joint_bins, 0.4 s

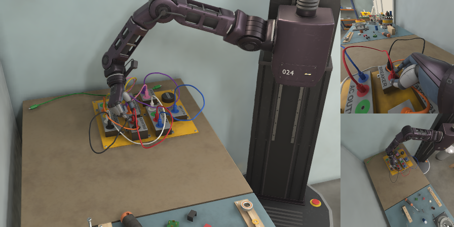R joints 146 59 123 80 -120 -67 -90, 309 -517 55, 11 61 -78, 98 -21 -2, 10, tips 12 24 104, 12 56 105, 5 37 62, -9 34 54, -18 33 50. Torso joints 575. Base. Camera 1415 -99 829, -81 -21 -55, -24 97 -1

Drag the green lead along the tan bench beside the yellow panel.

137 115 110 126 131 112 136 28 128 128 128 128 127 128 128 128 128 128 128 128 128 128 128 128 128 128 128
